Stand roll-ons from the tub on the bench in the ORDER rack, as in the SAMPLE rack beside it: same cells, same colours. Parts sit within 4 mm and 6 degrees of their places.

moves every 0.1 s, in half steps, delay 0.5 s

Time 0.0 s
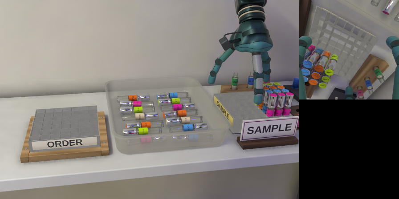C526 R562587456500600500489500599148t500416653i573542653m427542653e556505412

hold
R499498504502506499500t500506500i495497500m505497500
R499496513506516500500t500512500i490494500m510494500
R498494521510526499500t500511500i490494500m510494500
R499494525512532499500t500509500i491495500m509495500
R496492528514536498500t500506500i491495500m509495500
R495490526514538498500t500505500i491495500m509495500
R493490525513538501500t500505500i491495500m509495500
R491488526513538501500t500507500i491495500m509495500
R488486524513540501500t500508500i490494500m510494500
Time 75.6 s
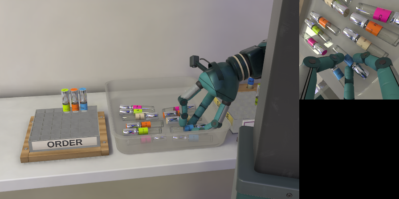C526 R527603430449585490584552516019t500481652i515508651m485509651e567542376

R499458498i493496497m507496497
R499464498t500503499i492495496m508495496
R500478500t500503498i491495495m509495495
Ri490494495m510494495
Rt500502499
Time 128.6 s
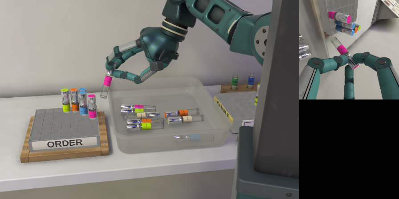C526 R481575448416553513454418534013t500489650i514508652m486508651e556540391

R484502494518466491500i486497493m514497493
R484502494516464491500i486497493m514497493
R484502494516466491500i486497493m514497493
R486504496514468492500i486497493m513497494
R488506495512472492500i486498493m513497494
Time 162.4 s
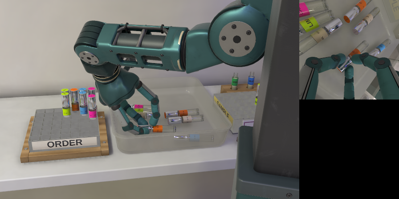C526 R501601427556583505548472417014t500483652i511506650m485509652e538536385

Rt500505498i502501500m505496497
Rt500504498i500500499m505496497
R500496500500502500500m505496497
R498480499504506505500m505496497
R493464498508510512500
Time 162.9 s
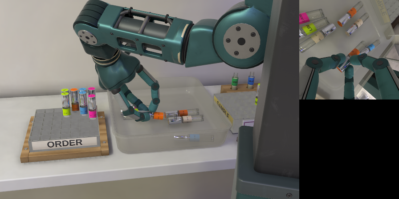C526 R501592428555583505549473417014t500483652i510506650m485508652e539537385

R489460497514516519500
R483464499517520522500
R477472498517522524500
R470478496517522524500
R465482495518524526500
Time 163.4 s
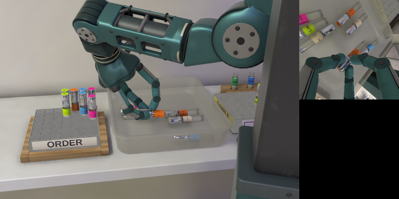C526 R501590428555584505547474416014t500483652i511506649m485508652e539537385

R462484496520524526500
R462486496520524526500
R463488496520524526500
R463490494518522526500
R462492492518522526500
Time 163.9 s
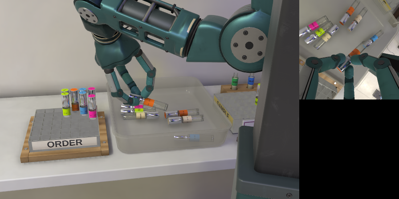C526 R495582427538592509536494407014t500483652i511506649m485509652e541538383

R462492492518524526500
R464492491520524526500
R466494491520524526500
R468496488518522526500
R470496488518522526500
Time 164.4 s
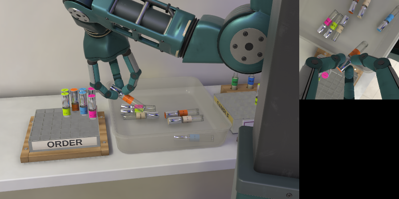C526 R485579426519596519514516402014t500483652i511506649m485509652e539537381

R471496487518524526500
R472498489520524526500
R474500489518524526500
R476500490518522526500
R477500492518522526500
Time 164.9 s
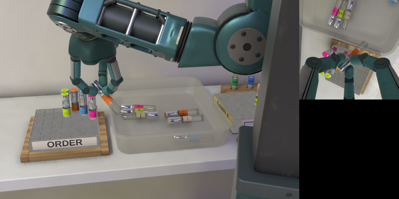C526 R475577424501594534486534407014t500483652i511506649m485509652e536537378

R477502494520524526500t500505498i500500501m505496498
R479504498518524528500
R480506502518524528500
R481508507518522526500
R484508515517520522500
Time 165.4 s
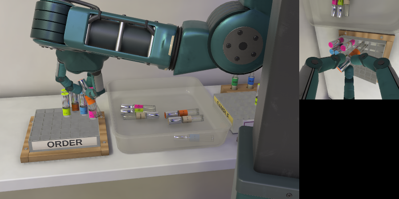C526 R468577422490587549461542418014t500483652i511506649m485509652e533535375

R485510521514518519500
R488510522511514516500
R493510519508510512500
R497506511
hold
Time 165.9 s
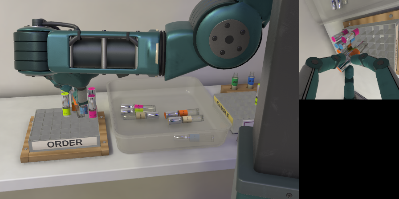C526 R463577423483574565436542436014t500483652i511506650m485509652e527532373

hold
hold
R502502501
R504506501t500504498i501501500m505496497
R504506501m504496498
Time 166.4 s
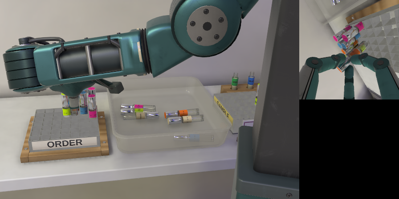C526 R460579427482565574424539447014t500483652i511506650m485509652e520529374

R502506499t500503499m504497498
Rm504497498
Rm504497498
Rm504497498
hold
hold
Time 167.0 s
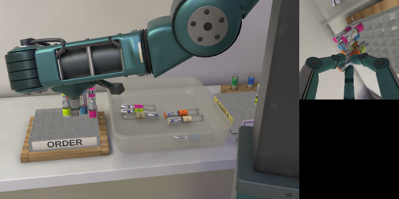C526 R461580428482565573424539447015t500483652i511507650m485509652e521529374

R500498500504502501500
R500498500507502502500
R498500499507500502500
R500502500504500501500
R500500500
hold
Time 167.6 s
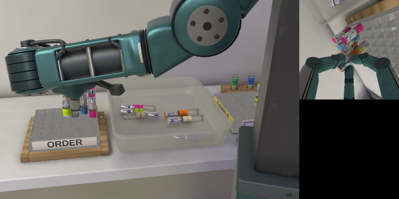C526 R461580428482565574424539448015t500483652i512507650m485509652e520529374

hold
hold
hold
R498500501
R498502501
R500504500
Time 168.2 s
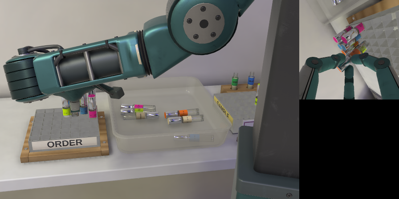C526 R461580428482562576424540450015t500483652i512507650m485509652e519528374

hold
R500504500
R500504500
R500504500
hold
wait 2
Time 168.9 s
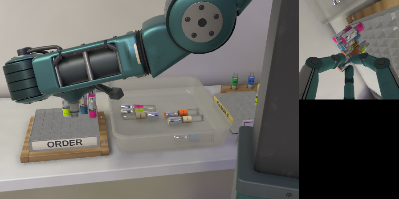C526 R461581428482562576424540450015t500483652i512507650m485509652e519527374

R500512500
R500524500
R500528500
R500524500t500503499m503498499
R500516500t500501500m501499500
Rt500499500m499500500
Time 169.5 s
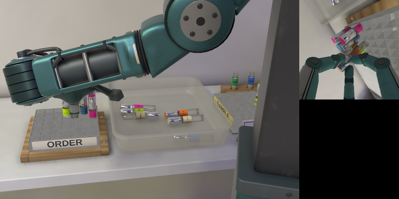C526 R460582428482562576424540450015t500483652i512507650m485509652e518527374

Rt500499500i501501500m499501500
Rt500498499i502501500m498501499
Rt500497499i503502500
Rt500496500i503502500m497502500
Ri504502501
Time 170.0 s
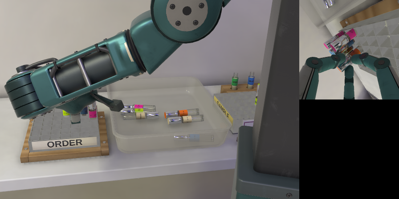C526 R461587428482562577424540450016t500483653i512507650m485509653e513524374

Ri504502501
Ri504502502
hold
Ri502501501
hold
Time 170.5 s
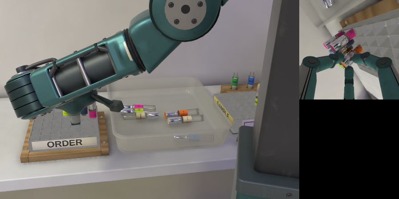C526 R461587428482562576424540450024t500478652i515509650m482511652e513523374

Rm501500500
R500502500t500504498i496497498m505497498
R500506500t500502500i499499500m501499500
R500506500t500502499i497498499m503498499
R500506500t500504499i494497498m506497498
Rt500499501i501500501m499501501
hold
